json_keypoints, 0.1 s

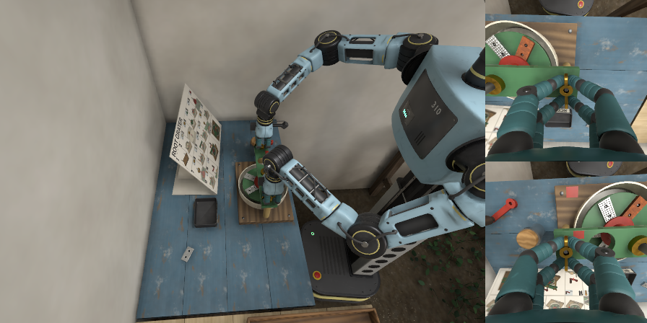R 508 -187 142, 0 0 -100, -10 100 0, 0, tips 18 -8 131, 19 8 131, -19 8 131, -19 -8 132. L 476 60 143, 0 0 -100, -14 99 0, 1, tips 19 8 131, 19 -9 131, -19 -8 132, -19 9 131. Base. Camera 561 535 959, 2 -61 -79, -100 -6 2
{"right": {"points": [508.1, -187.1, 262.2, 508.8, -196.8, 142.2, 506.8, -176.9, 142.2], "thumb": [18.4, -7.8, 130.9], "index": [18.6, 7.8, 131.0], "middle": [-18.6, 7.8, 131.3], "ring": [-18.6, -7.8, 131.5]}, "left": {"points": [475.9, 60.4, 262.6, 474.9, 70.4, 142.6, 477.8, 49.9, 142.6], "thumb": [18.6, 8.3, 131.1], "index": [18.6, -8.7, 131.2], "middle": [-18.6, -7.8, 131.5], "ring": [-18.6, 9.1, 131.0]}, "base": [0.0, 0.0, 0.000]}

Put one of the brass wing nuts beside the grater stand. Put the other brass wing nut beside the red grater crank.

{"right": {"points": [508.1, -186.9, 262.3, 508.8, -196.7, 142.3, 506.8, -176.5, 142.3], "thumb": [18.4, 22.2, 108.9], "index": [18.6, -33.2, 94.9], "middle": [-18.6, -33.2, 94.3], "ring": [-18.6, 33.2, 93.5]}, "left": {"points": [476.0, 60.5, 262.5, 475.0, 70.2, 142.4, 477.8, 50.4, 142.5], "thumb": [18.6, -22.7, 109.1], "index": [18.6, 31.3, 96.2], "middle": [-18.6, 34.2, 94.5], "ring": [-18.6, -33.9, 95.0]}, "base": [-0.1, 0.0, 0.000]}
